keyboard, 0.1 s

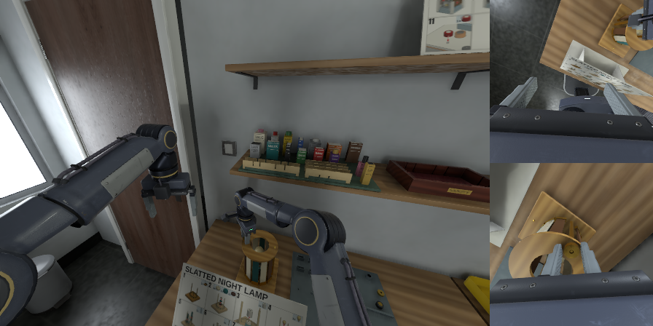R 3 612 531, 0 100 0, -39 0 92, 30. L -210 332 381, 0 100 0, 100 0 5, 110. Base. Camera 1592, 0 41 91, 100 0 0

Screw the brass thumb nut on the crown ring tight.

R> d1 r1 q12 x15
